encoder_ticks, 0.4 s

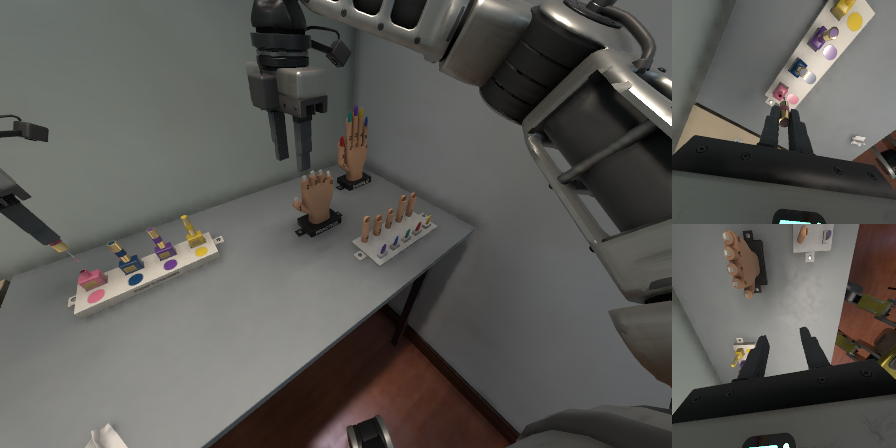R joints 110 17 -85 76 107 -103 -60, 471 -50 248, 0 4 -100, -85 -52 -2, 44. L joints 97 55 -83 77 93 -102 157, 504 358 154, 0 -4 -100, -71 -70 2, 13. Torso joints 299. Base. Head -16 41. Camera 121 -23 401, 73 -21 -65, -27 -96 0
3301,2244,1086,2908,3269,871,1370,44,3152,2670,1099,2921,3107,887,3839,13,299,0,0,2048,1867,2510

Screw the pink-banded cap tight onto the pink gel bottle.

3307,2232,1079,2901,3265,857,1385,44,3137,2674,1090,2926,3085,901,3844,0,299,0,0,2048,1868,2511
